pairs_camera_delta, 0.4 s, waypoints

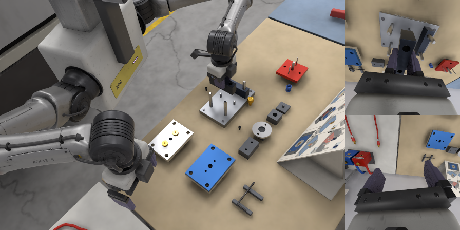R -76 141 659, 15 59 80, 40 -77 49, 94. L 176 -119 1083, 15 58 80, 66 -66 35, 24. Base. Camera 967, -15 -59 -80

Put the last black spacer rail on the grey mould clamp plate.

R: position x=+0 y=+0 z=+0 rotation rx=+0.1 ry=+0.1 rz=-0.1 | L: position x=-22 y=+27 z=-14 rotation rx=-0.4 ry=+0.3 rz=+0.5 grip=-4 | base forward=+0 left=+0 turn_left=+0.0
